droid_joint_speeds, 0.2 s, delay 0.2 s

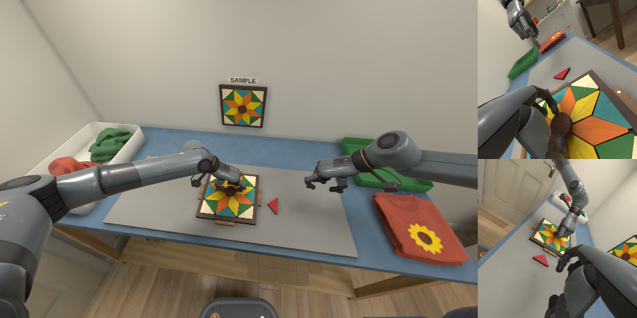R joints 90 100 -121 110 -35 38 95, 450 -271 148, -1 0 -100, 33 94 0, 25, tips 17 18 108, 27 75 109, 6 44 74, -13 40 66. L joints 54 51 -70 104 87 -46 -32, 514 31 46, 0 0 -100, -6 100 0, 23, tips 17 -19 108, 26 -72 109, 6 -45 64, -13 -42 57. Torso joints 676. Base. Camera 130 -1 631, 68 0 -73, -1 -100 0

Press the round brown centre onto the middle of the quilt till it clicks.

[0.00, 0.00, 0.00, 0.00, 0.00, 0.00, 0.00, 0.74, 0.000, 0.000, 0.000, 0.000, 0.000, 0.000, 0.000, 0.000, 0.000, 0.000, 0.000, 0.000, -0.02, -0.01, -0.01, -0.02, -0.02, 0.02, -0.01, 0.92, 0.000, 0.000, 0.000, 0.000, 0.000, 0.000, 0.000, 0.000, 0.000, 0.000, 0.000, 0.000, 0.000, 0.000, 0.000, 0.00]
